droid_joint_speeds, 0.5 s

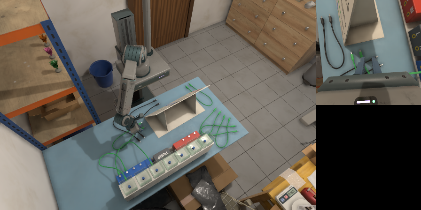R joints 29 42 -13 99 35 59 -147, 491 -235 91, 6 42 -90, 99 -11 1, 20. Torso joints 509. Base. Camera 1020 -444 1266, -45 29 -84, 52 85 2

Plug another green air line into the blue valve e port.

[-0.05, 0.05, 0.02, 0.17, -0.04, -0.17, -0.26, 0.82, 0.001, 0.000, 0.000, 0.000]
